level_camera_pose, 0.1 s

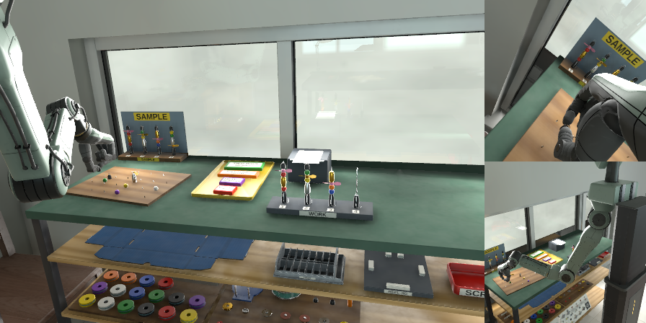R -494 426 1244, 1 100 5, 28 -5 96, 0, tips 22 43 128, 24 68 131, 8 52 82, -13 50 73. Base. Camera 466, -2 32 95, 100 6 0
R377606561501600505528495596000t500500500i500500500m500500500r500500500 B500500500

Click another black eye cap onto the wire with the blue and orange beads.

R383600558501600505528495596001t500502499i500498499
